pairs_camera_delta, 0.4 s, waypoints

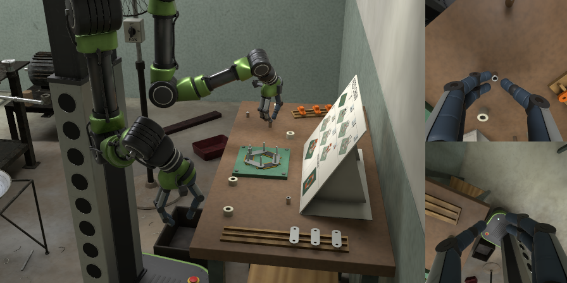R -80 181 1277, 3 90 44, -94 17 -29, 33, tips 0 -26 145, 12 24 146, -12 24 146. L 215 -91 1937, 2 90 44, 73 -32 61, 15, tips 0 16 145, 12 -16 147, -12 -16 147. Base. Camera 820, -3 -90 -44

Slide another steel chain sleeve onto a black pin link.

R: position x=+0 y=+0 z=+0 grip=-1 thumb thumb_x=+0 thumb_y=+1 thumb_z=+0 index index_x=+0 index_y=+0 index_z=+0 middle middle_x=+0 middle_y=+0 middle_z=+0 | L: position x=+1 y=+19 z=+11 rotation rx=+0.0 ry=-0.1 rz=-0.4 grip=-9 thumb thumb_x=+0 thumb_y=-4 thumb_z=+0 index index_x=+0 index_y=+6 index_z=+0 middle middle_x=+0 middle_y=+6 middle_z=+0 | base forward=+0 left=+0 turn_left=+0.0
